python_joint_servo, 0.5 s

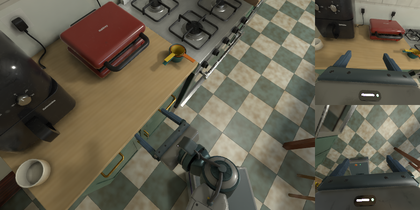R joints 48 0 68 0 -116 0, 725 -240 173, 0 0 -100, 0 -100 0, 110. L joints -34 71 131 -15 -76 -80, 434 542 197, 69 59 -41, 65 -76 1, 94. Torso joints 916. Camera 326 568 636, 36 -9 -93, -9 -99 7
right.servo_j([0.838, 0.001, 1.180, 0.000, -2.016, -0.001])
right.gripper.move(0.110)
left.servo_j([-0.600, 1.242, 2.291, -0.254, -1.325, -1.389])
left.gripper.move(0.094)
torso.move(0.916)

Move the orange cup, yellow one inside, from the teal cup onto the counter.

right.servo_j([0.840, 0.002, 1.175, 0.001, -2.013, -0.002])
left.servo_j([-0.202, 0.640, 2.185, -0.325, -1.291, -2.048])
left.gripper.move(0.062)
